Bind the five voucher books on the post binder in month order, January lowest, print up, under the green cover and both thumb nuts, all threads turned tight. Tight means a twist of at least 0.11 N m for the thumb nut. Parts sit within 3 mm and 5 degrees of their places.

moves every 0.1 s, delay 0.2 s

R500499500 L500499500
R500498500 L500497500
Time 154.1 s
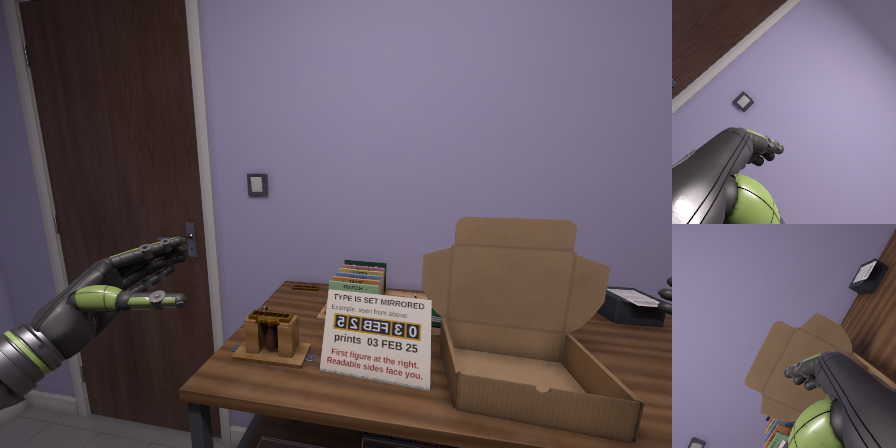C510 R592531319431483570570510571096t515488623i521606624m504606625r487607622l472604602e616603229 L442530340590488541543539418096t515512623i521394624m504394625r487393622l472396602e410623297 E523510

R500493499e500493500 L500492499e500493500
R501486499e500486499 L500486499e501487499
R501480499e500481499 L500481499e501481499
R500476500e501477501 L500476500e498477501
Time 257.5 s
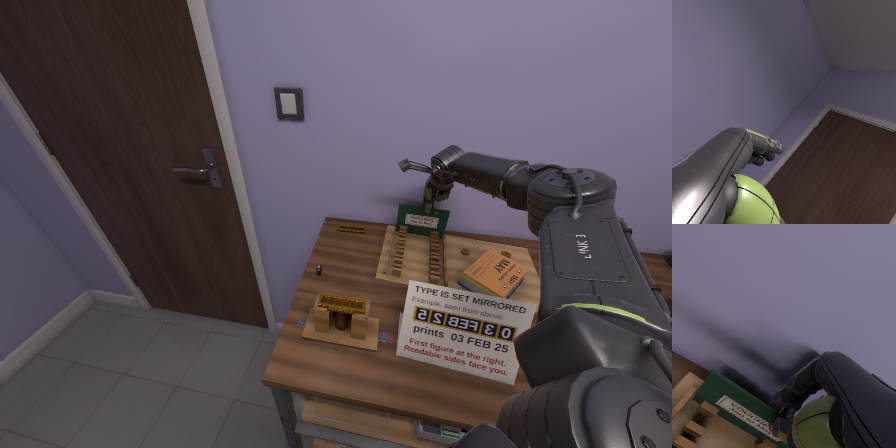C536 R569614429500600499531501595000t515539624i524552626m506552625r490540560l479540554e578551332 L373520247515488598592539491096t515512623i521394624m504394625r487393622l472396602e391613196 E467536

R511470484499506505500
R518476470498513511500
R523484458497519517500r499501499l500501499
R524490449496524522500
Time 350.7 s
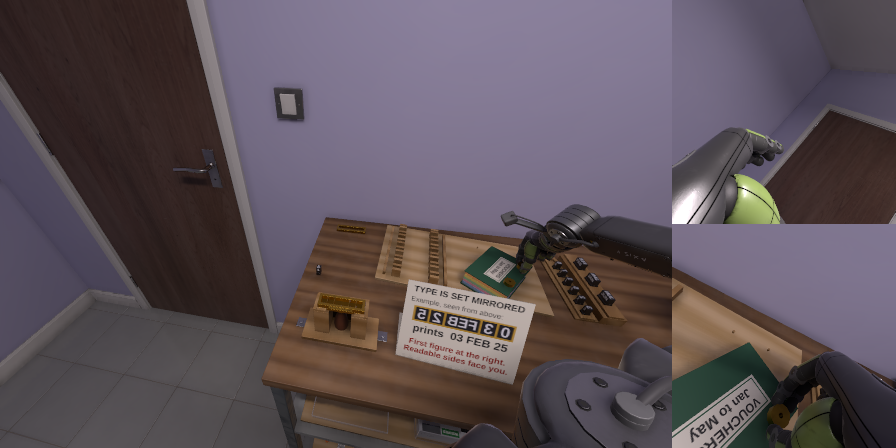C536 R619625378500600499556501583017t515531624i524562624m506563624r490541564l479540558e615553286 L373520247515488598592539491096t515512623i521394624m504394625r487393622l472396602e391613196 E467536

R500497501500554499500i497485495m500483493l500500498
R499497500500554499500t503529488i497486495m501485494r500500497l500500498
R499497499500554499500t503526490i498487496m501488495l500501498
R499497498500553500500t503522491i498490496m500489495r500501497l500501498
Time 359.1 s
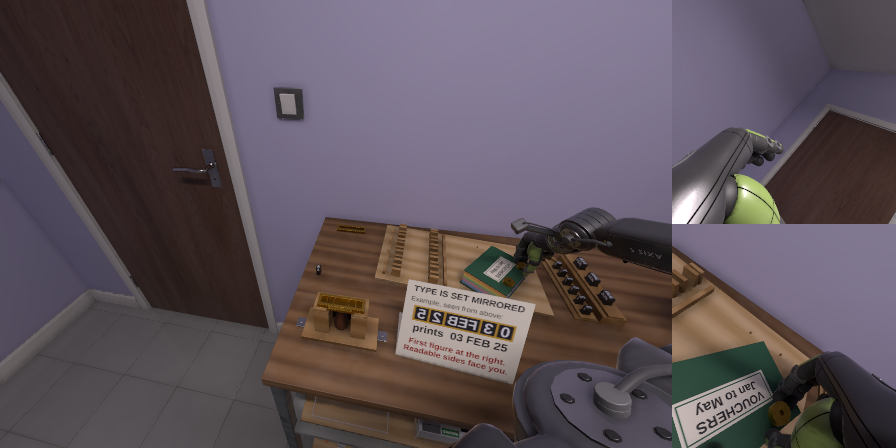C536 R619624377500600500530500596024t515527624i523566626m506566626r490540565l479539560e615547284 L373520247515488598592539491096t515512623i521394624m504394625r487393622l472396602e391613196 E467536

R499499499500513500500t501506498i500495498m500493498l500500499e500504502
R499498500500527499500t502516495i499489498m500488497r500500498l500500497e501514502
R499497500500536499500t503523491i498486496m500486494r500500497l501500497
R500497501500544499500t503525490i498486496m499485494
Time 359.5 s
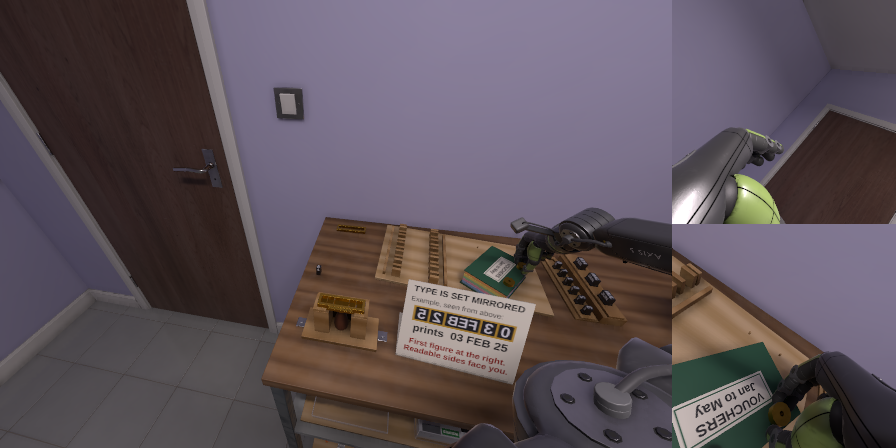C536 R619624377499600500537500593020t515531624i524565625m506566625r490540566l478539560e615548285 L373520247515488598592539491096t515512623i521394624m504394625r487393622l472396602e391613196 E467536

R500497500500550499500t503527489i498487495m499485493r500500497l501501498e490511531
R500497500501553499500t503526489m499486494r500500497l501500498
R500497500501554499500l500500498
R500497500500554499500t503524490i498489496r500500497l500500498
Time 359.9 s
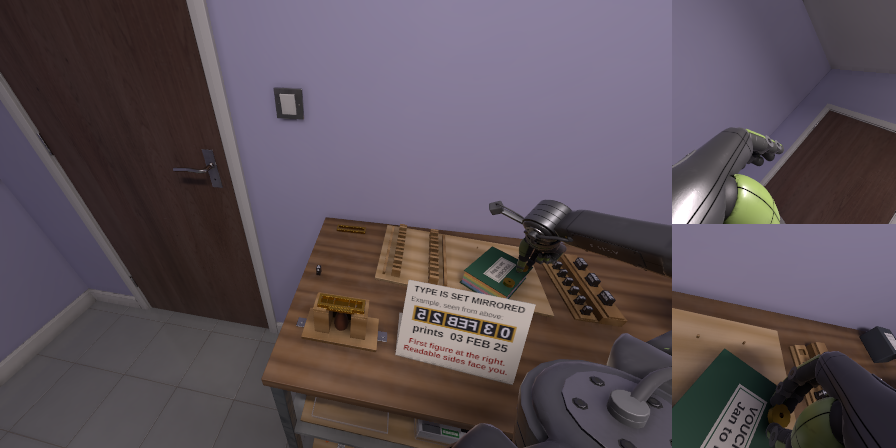C536 R619625377500600500585501553015t515532624i524561625m506563625r491540563l479540556e612553293 L373520247515488598592539491096t515512623i521394624m504394625r487393622l472396602e391614196 E467536

R500497499500553499500t502522492i498490497m499488495l500500498
R499497499500552499500t502519493i498491497m499489495r500501497l500501498
R499497499500550500500t501516495i498493498m500491497
R499497498500533500500t501507498i499497499m500496499r499500500
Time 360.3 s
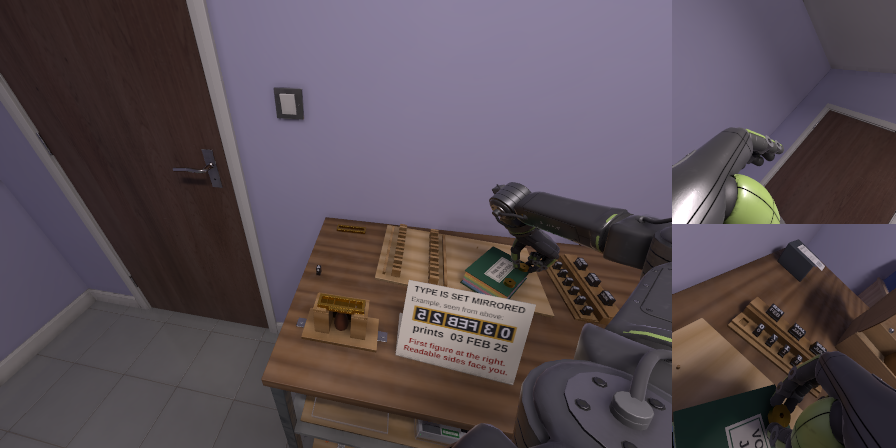C536 R619625377500600501597500474015t515532623i524561625m506563625r491540559l479540554e603558310 L373520247515488598592539491096t515512623i521394624m504394625r487393622l472396602e391614196 E467536

R498497498500509500500t500499500i501500500m501500500r500499502l500499501
R499497498500483500500t500497500i501502500m500502500l500499501
R500497499500461500500t500495500i500503499m500504499
R500498499500450500500
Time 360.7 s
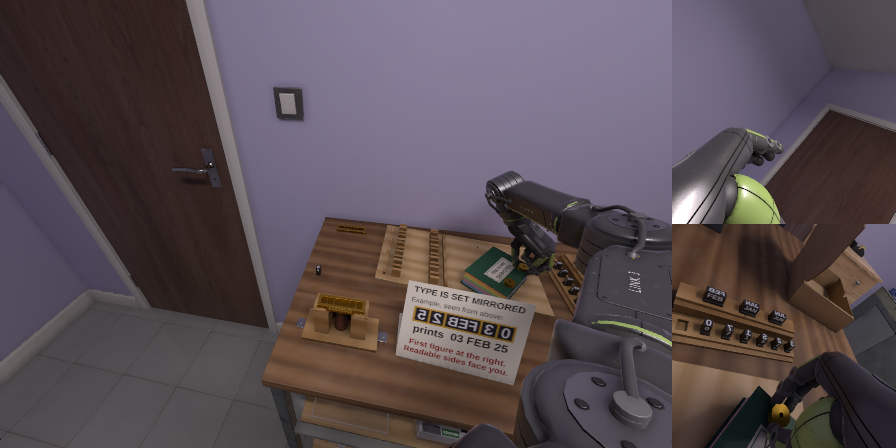C536 R619625377500600500574500433018t515531624i524563625m506565626r490540558l479541553e594562320 L373520247515488598592539491096t515512623i521394624m504394625r487393622l472396602e391614196 E467536

R500499499500448501500t500498500
R500499499499447501500t500499500i500501500r500500501l500500502e526489459
R499499499500447500500t500499500i500501500r500500502l501499502
R499499498500447501500i500502501l501499503e519490459
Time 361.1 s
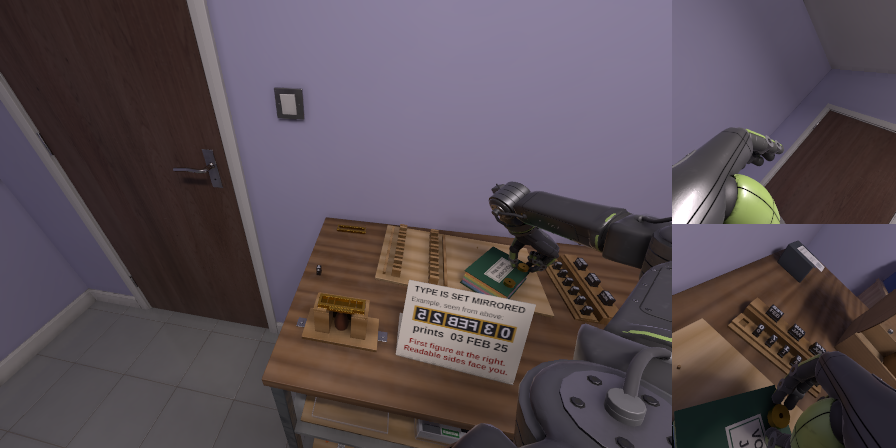C536 R619625378500600500600500494025t515527624i524566624m506568625r491539559l478540553e606557306 L373521247515488598592539491096t515512623i521394624m504394625r487393622l472396602e391614196 E467536

R499499498500447501500t500499501r500500502l501499503
R499499499500453501500r500500502l500500502
R499500499500460501500l500500502
R500500499500464501500r499500502e501486492
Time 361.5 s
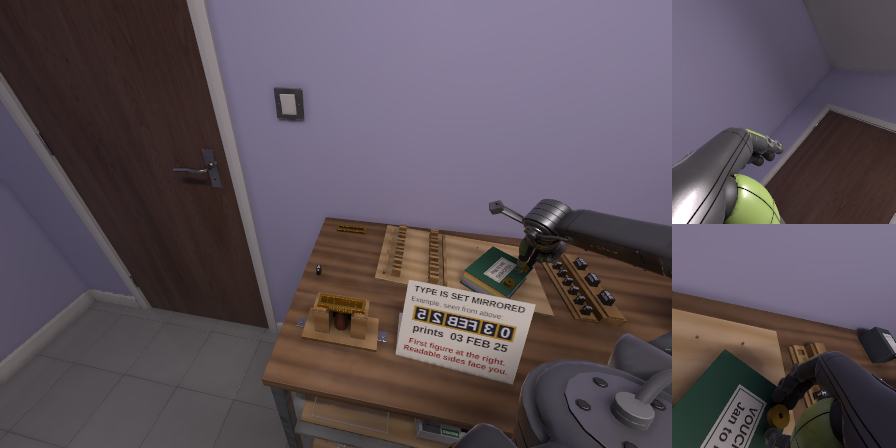C536 R619624377500600499579500561027t515526624i524568625m506569625r491539561l479539556e614552289 L373520247515488598592539491096t515512623i521394624m504394625r487393622l472396602e391613197 E467536

R501499500501476501500l500500502
R501498501501490500500r500500502
Rr500501501
Rr500501501
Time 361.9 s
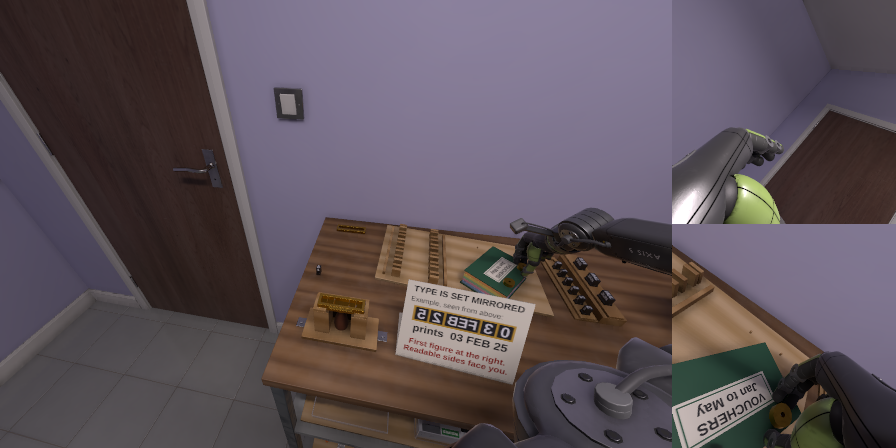C536 R619625377500600500530500596028t515526625i524568625m506569625r490539564l479539559e615547284 L373520247515488598592539491096t515512623i521394624m504394625r487393622l472396602e391613197 E467536

Rt500503500i500497500m500498500r500501501
R500499500500501500500t500506500i500495500m500496500
Ri500495500m500496500
R499499499500501500500t500504500i500495500m500496500
R499499499500502500500t500503499i499499500m500499500
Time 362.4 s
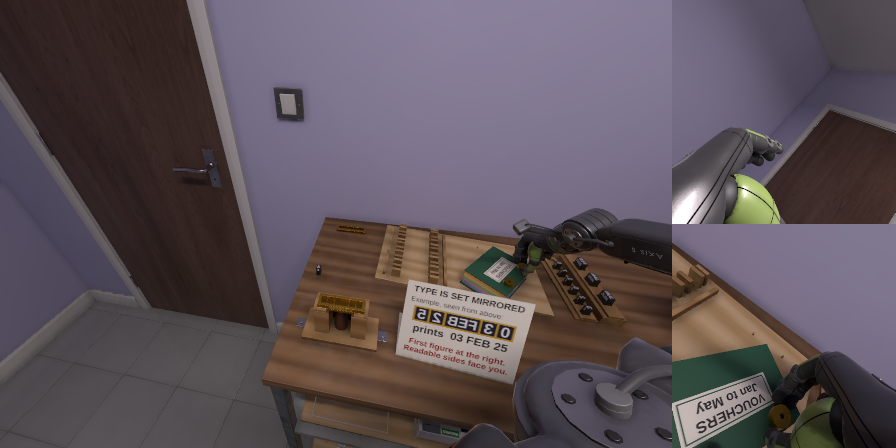C536 R619625377500600500528500596026t515527625i524567625m506568625r490540566l479539560e615548284 L373520247515488598592539491096t515512623i521394624m504394625r487393622l472396602e391613196 E467536

R499499500500512500500t501513496i499494498m500495498r500500498l500501498e500503501
R499499500500526500500t502523492i498489496m500491496r500500497l501500497e500511505
R500498501500534499500m500490496l501500497e499514508
R500497501500541499500t503522492i498488496m500490496r500500497l501501497
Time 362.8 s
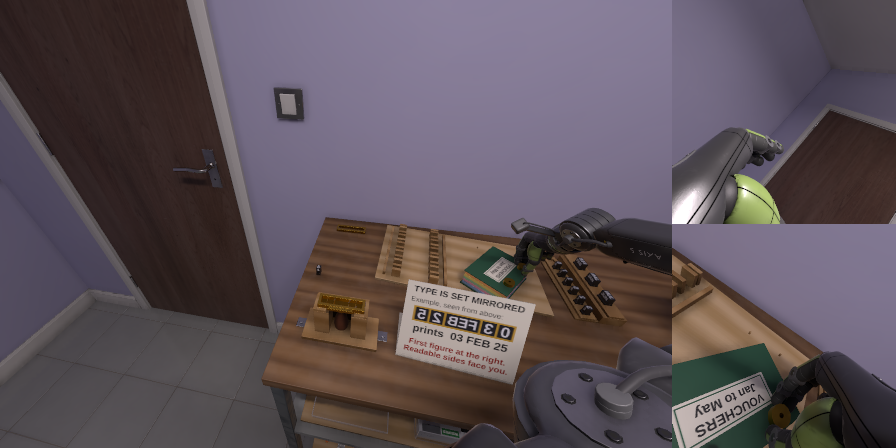C536 R619625377500600500536500593018t515531624i524564626m506564625r490540566l479539559e615548285 L373520247515488598592539491096t515512623i521394624m504394625r487393622l472396602e391613196 E467536

R500497501501549499500r500500497l501500497
R500497501501553499500t503520493i498490497m499491497l500500498
R500497500500554499500t502519494m499492497r500500497l500500498
R499497500500554499500t502518494i498491497l500500498
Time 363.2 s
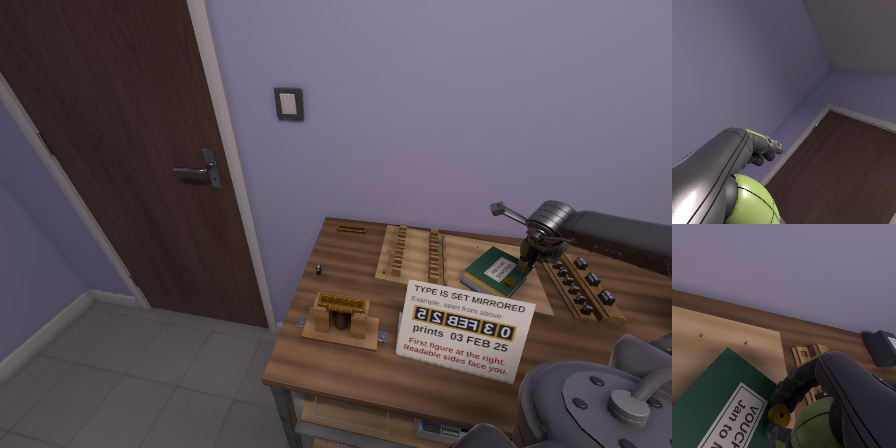C536 R619625377500600500583500555016t515532624i524562625m506563625r490540562l479540555e613553292 L373520247515488598592539491096t515512623i521394624m504394625r487393622l472396602e391613196 E467536

R499497499500554499500t502517494m500493497r499501497l500501498
R499497499500553500500t502515495i498492497m500494497l500501498
R499497499500551500500t502514496i498493498
R498497498500537500500t501507498i499496499m500497499e475507527
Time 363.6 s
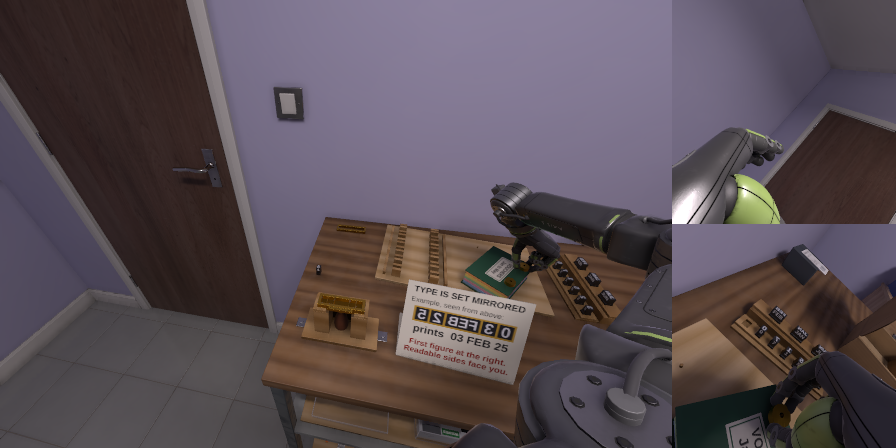C536 R619625377500600501597500477016t515532624i524562625m506563625r490540559l479540553e603558309 L373520247515488598592539491096t515512623i521394624m504394625r487393622l472396602e391613196 E467536

Rt500499500i501500500m500499500r501499501l500499501
R499497499500488500500t500497500i500502500m500502500
R500498499500464500500t500495500i500503500m500504500
R500498498500452500500i500503500
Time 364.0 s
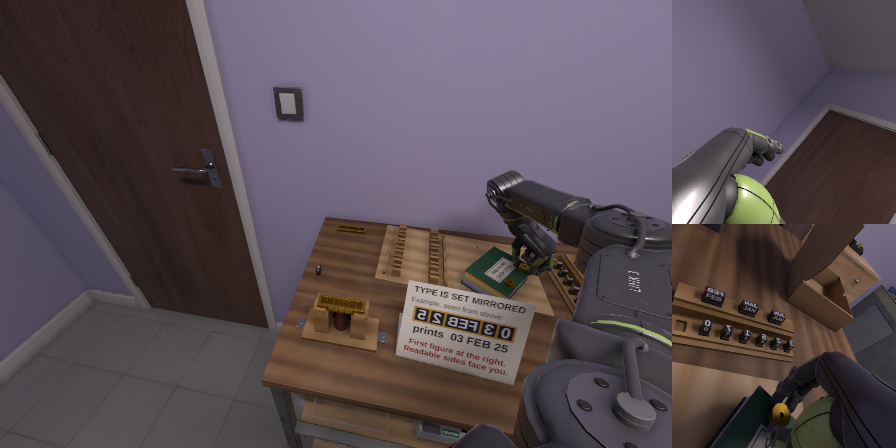C536 R619625377500600500573500431017t515532624i524564626m505564625r490541557l479541552e594562320 L373520247515488598592539491096t515512623i521394624m504394625r487393622l472396602e391613196 E467536

R500499499500448501500
R500499499500447501500t500498500i500502500r500500502l500500502
R499499499500447500500i499501500r499500505l501498503e524490458
R499499499500446500500m501500500r499501505l501500505
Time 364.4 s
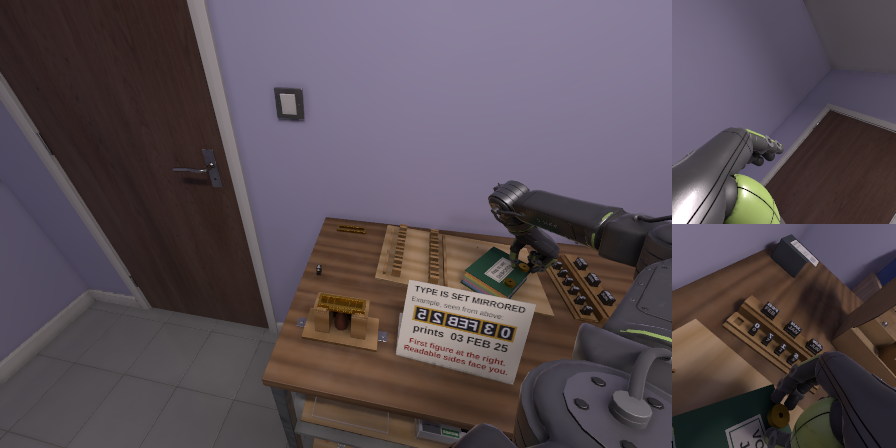C536 R619625378500600500599500489026t515527624i525567626m505568625r491540558l478540553e605557307 L373520247515488598592539491096t515512623i521394624m504394625r487393622l472396602e391614196 E467536

R499499499500446501500t500499500r499500503
R500499498500451501500r500500502l500500503
R499500499500459501500r500500502l500500502
R499500499500464501500r500500502e502488490
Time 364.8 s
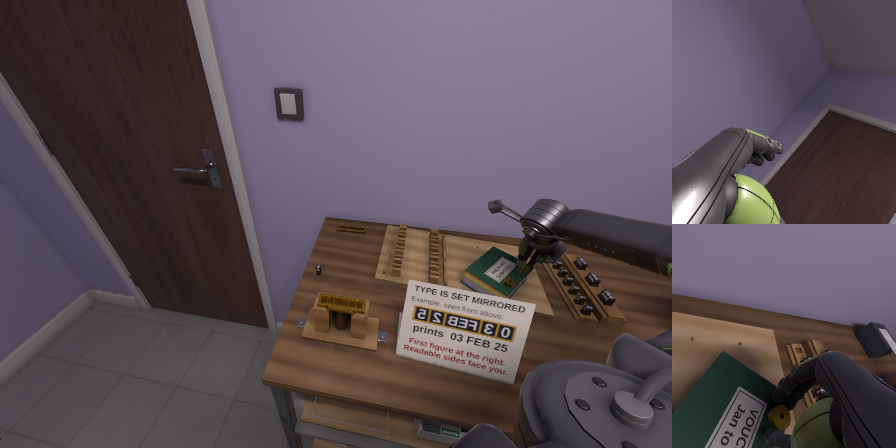C536 R619625378500600500576500565027t515526624i524568626m506569625r490540563l479539557e613552290 L373520247515488598592539491096t515512623i521394624m504394625r487393622l472396602e391613196 E467536

R500499500500473501500t500504500i500494500m500495500e499485497
R501498501501488500500r500500501
Rt500504500i500494500m500495500
R500499499500501500500t500504501m500496500
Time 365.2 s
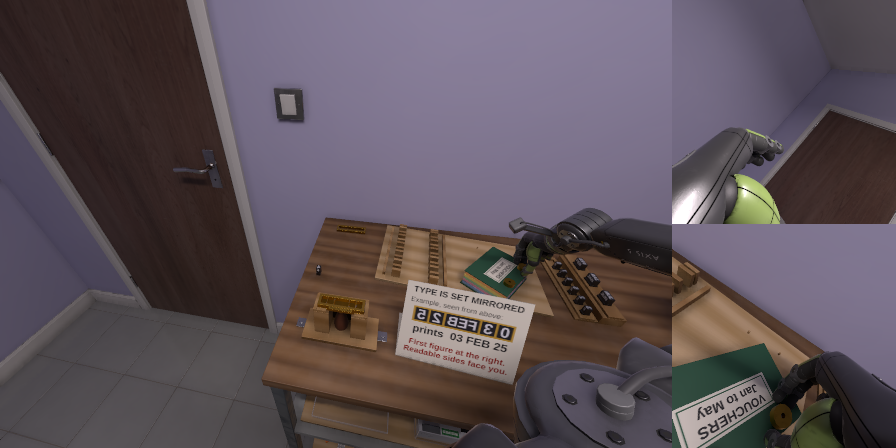C536 R619625377500600500534500594028t515526624i524568626m506568625r490540565l479539559e614547285 L373520247515488598592539491096t515512623i521394624m504394625r487393622l472396602e391614197 E467536

R500499499499508500500t501509498i499494498m500495498r500500499
R499499499499522500500t502521493i498489496m499489495r500500497l500500498e501512502
R499499500500532499500t502524490i498487495m499487494l501500497e501519504
R500498500501539499500t501516494i498490497m499489495r500500497
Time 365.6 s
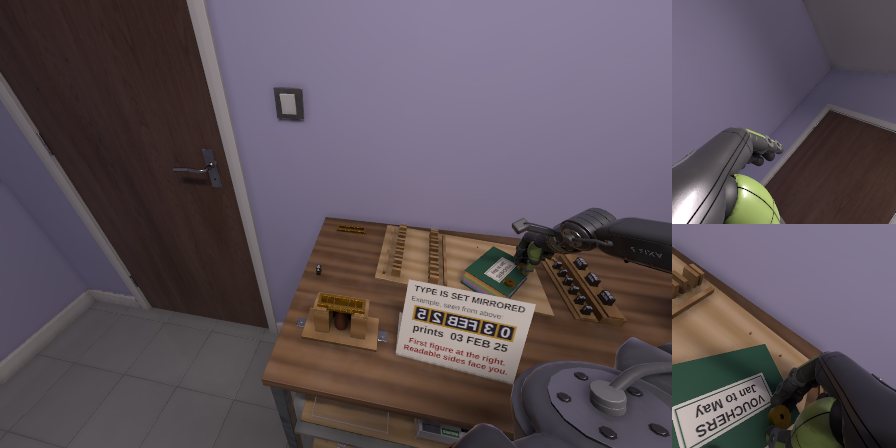C536 R619624378500600500533500594018t515530625i524562626m507564626r490540566l479539559e614546285 L373520247515488598592539491096t515512623i521394624m504394625r487393622l472396602e391613196 E467536

R500497500501546499500t501512496i499493498m500492497r500500497l501501497
R500497500500552499500t501509497i499495498m500493497r500500497
R499497501500554499500t501511497r500500497l500500498
R499497500500554499500t501512496i499494498r500500497l500500498
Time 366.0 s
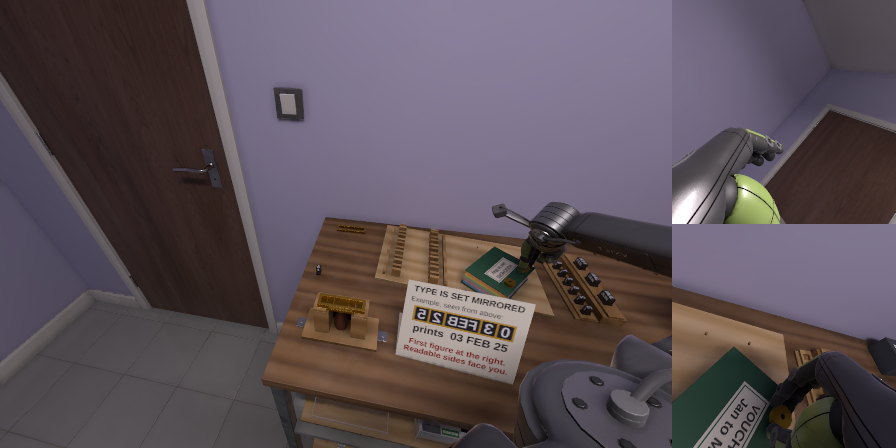C536 R619625377500600500580500561016t515531624i524560625m506563625r490540562l479539556e613552291 L373520247515488598592539491096t515512623i521394624m504394625r487393622l472396602e391613196 E467536

R498497500500554499500t502515495m499492496l500500498
R498497499500553499500t502516495i499493498m499491496r500501498l500501498
R498497499500552500500t502517495i498491498m499489496r500501498l500501498
R498497499500543500500t501510497i499494498m500493497r500500499l500500499
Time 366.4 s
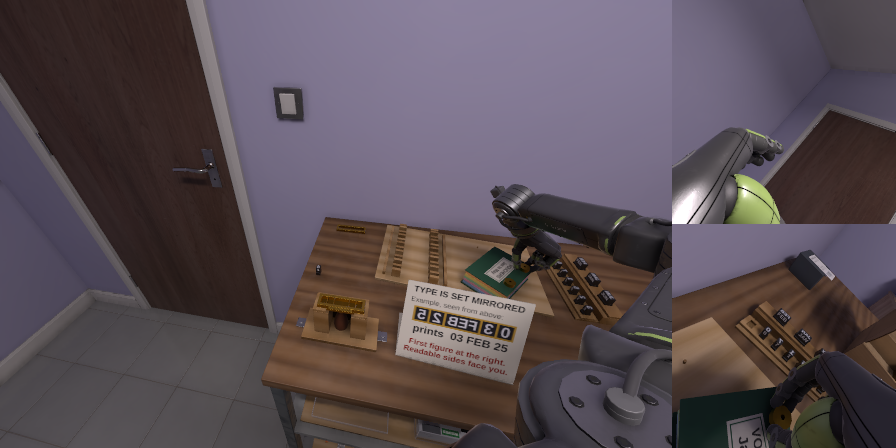C536 R619625377500600500599500483016t515531624i524560625m506564625r490540559l479540553e604558308 L373520247515488598592539491096t515512623i521394624m504394625r487393622l472396602e391613196 E467536

R497497500500522500500t500501500i500499500m500499500r500499501l500499501
R498498499500497500500t500498500i500502500m500502500
R499498499500471501500t500496500i500504500m500504500
R500497498500455501500i500504499
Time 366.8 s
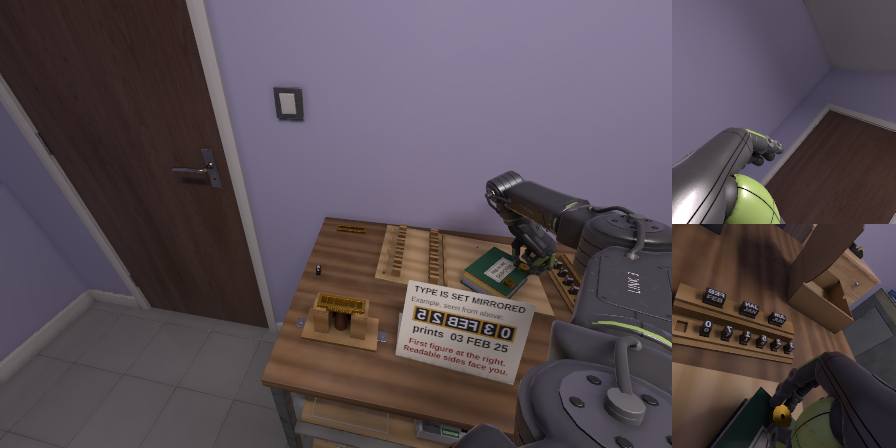C536 R619625377501600499573499431017t515531624i524561625m506564626r490540557l478540552e593563320 L373520247515488598592539491096t515512623i521394624m504394625r487393622l472396602e391613196 E467536

R500498498500448501500t500497500
R500500498500447501500e528486460
R499500499500447501500i500503500r500500502l501500502
R498499499500447501500l500500503e521488458
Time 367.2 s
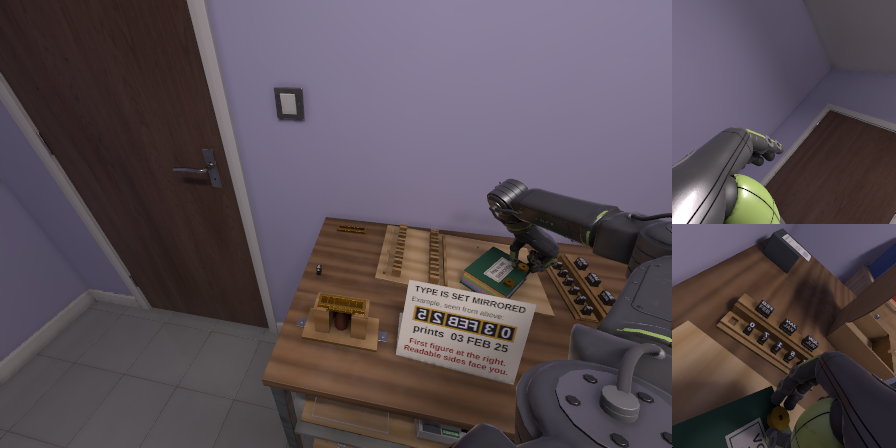C536 R619624378501600500599499483024t515527624i524565625m506568626r490540559l478539553e604558309 L373520247515488598592539491096t515512623i521394624m504394625r487393622l472396602e391613196 E467536

R499498499500447501500l500500502
R499499500500449501500r500500502l500500502
R499500499500456501500r500500502
R499500499500463502500t500499500l501499502
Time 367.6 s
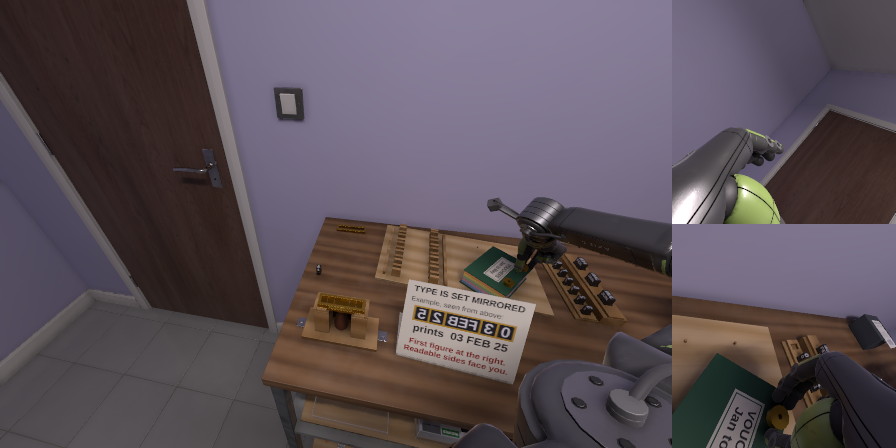C536 R619625378500600500580500560027t515526624i524568625m506568626r490539561l478539555e613552291 L373520247515488598592539491096t515512623i521394624m504394625r487393622l472396602e391613196 E467536

R500499500500469501500r500500502l500500502e500488496
R501498500501482500500r500500502l500500502
R500498500501494500500l500500502
Rr500500502
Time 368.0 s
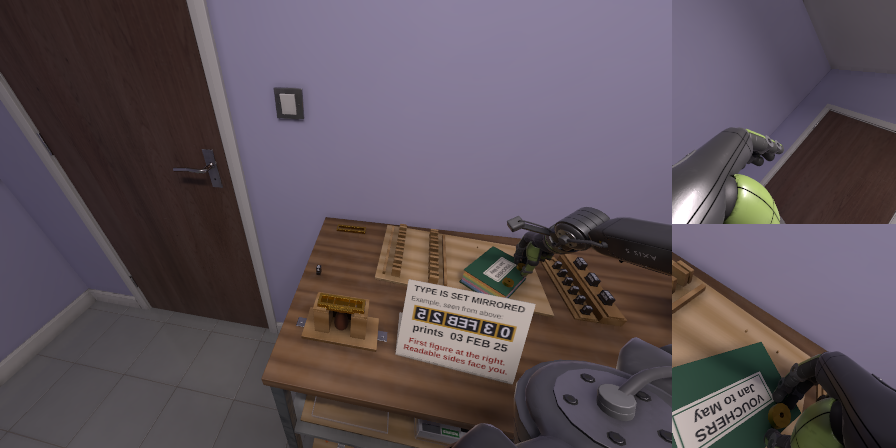C536 R619625377500600499533501594028t515526624i524568625m506568626r491539563l479539557e614547285 L373520247515488598592539491096t515512623i521394624m504394625r487393622l472396602e391613197 E467536

hold
Rt500504501i500496501m500494500r500501502
R499499500500501500500
Rt500504500i499495500
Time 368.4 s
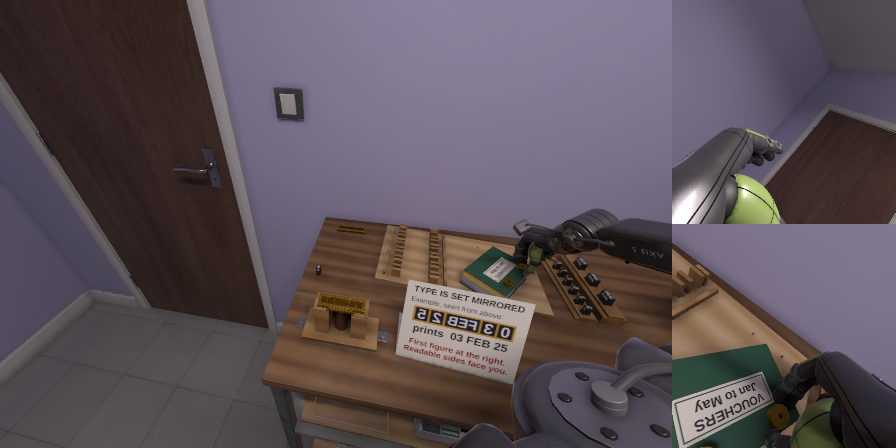C536 R619625377500600500528500596028t515525624i524568625m506568626r491539565l479539559e614547285 L373520247515488598592539491096t515512623i521394624m504394625r487393622l472396602e391613197 E467536

R499499500500501500500i499498499
R499499499500505500500t501508498i499495499m500496498r499500498l500500499
R499499499500517499500t501514496i499493498m500493497r500500497l501500497e500505503
R499498500500529499500t502519494i499490497m500491496e501516503
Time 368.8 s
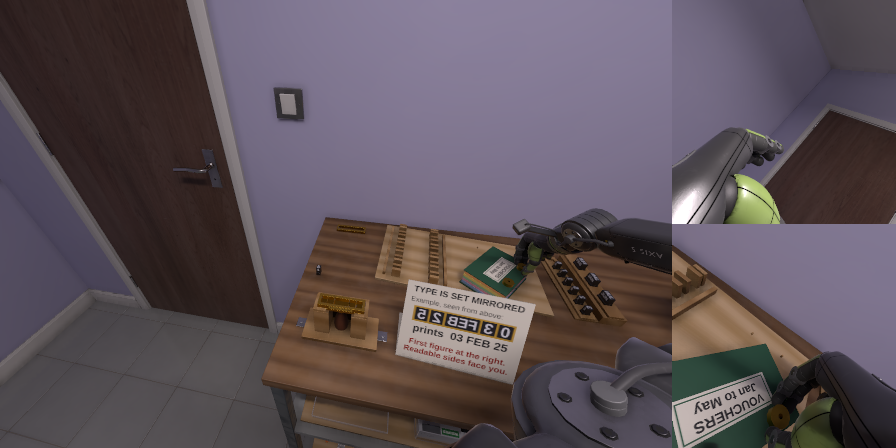C536 R619625377500600500530500595020t515529624i524564625m506563626r491540566l479539559e614547285 L373520247515488598592539491096t515512623i521394624m504394625r487393622l472396602e391613196 E467536

R499497501500536499500r500500497l501501497
R499498501500544500500m499491496r500500497l501501497
R500497501501550499500t503519494i498490497m499491496
R500497501501553499500t503520493m499490496r500500497l500500498
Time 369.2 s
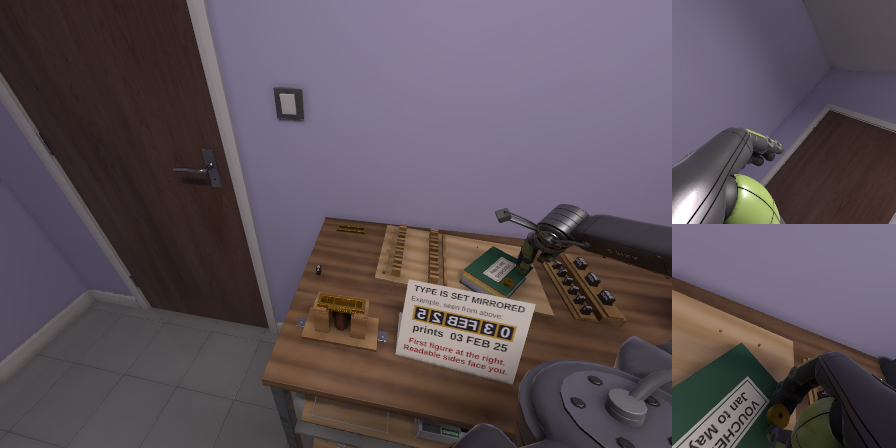C536 R619625377500600500569500573016t514531624i524563625m506562625r490540563l479539556e614551287 L373520247515488598592539491096t515512623i521394624m504394625r487393622l472396602e391613197 E467536

R499497501500553499500m500491496r500500497l500500498
R499497500500553499500t503519494l500500498
R499497499500554500500t503518494i499491497m500492497r500501497l500501498
R499497498500554500500t503517495m500493497
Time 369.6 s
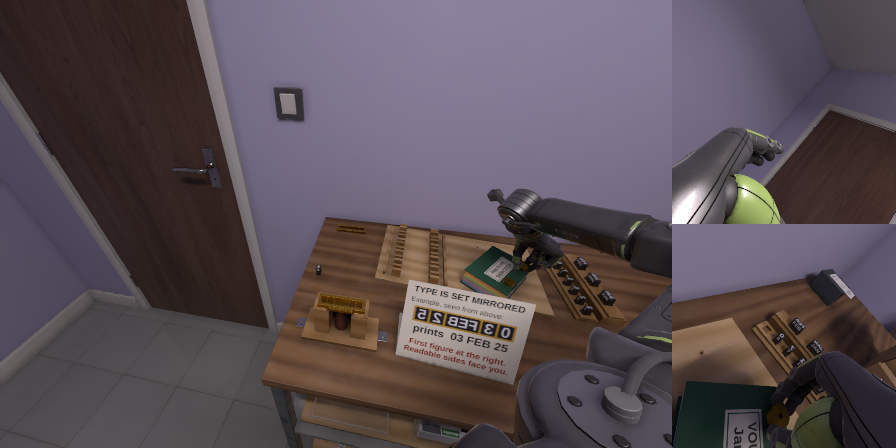C536 R619625378500600501600500502016t514531624i524563625m506561625r491540559l479540553e608555302 L373520247515488598592539491096t515512623i521394624m504394625r487393622l472396602e391613196 E467536

R499497498500548500500t502512497i499494498m500495498r500501499
R499498498499527500500t500503499i499498499m500498499r500499501l500499501
R499498499500502500500t500499500i499501500m500501500
R499497499500475500500t500497500i500503500m500503500
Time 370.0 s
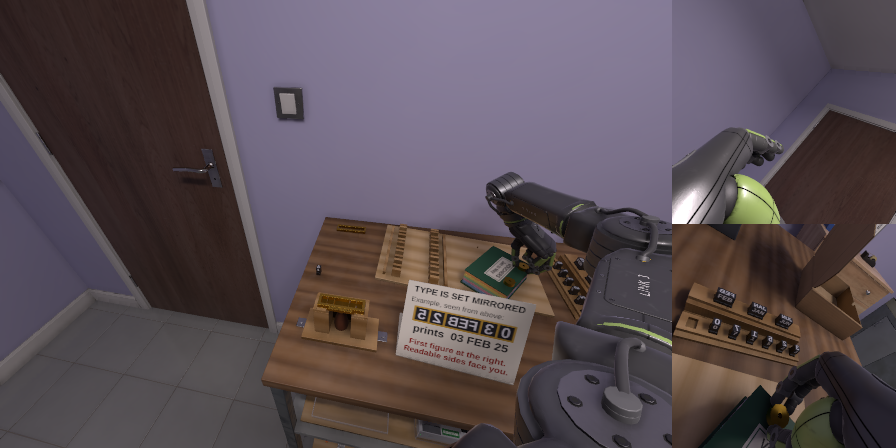C536 R619625377500600500576500434017t514531624i524563625m506562625r491541557l479541552e596562318 L373520247515488598592539491096t515512623i521394624m504394625r487393622l472396602e391613196 E467536

R500497498500455500500t500495500i500504500m500504500
R500498498500448500500
R499499499500447501500m500503500r500500501e527486460 Le500500500
R499500499499447501500r500500502l500500503
